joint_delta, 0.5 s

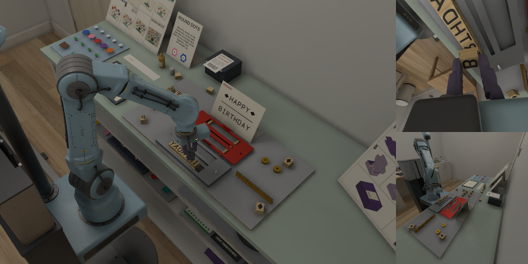R joints -10 1 -39 128 -14 59 -115, 344 -150 90, 1 0 -100, 94 -35 1, 23. Torso joints 342. Camera -190 -774 1087, 46 49 -74, 73 -68 0

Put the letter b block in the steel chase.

R537576425467575486150490
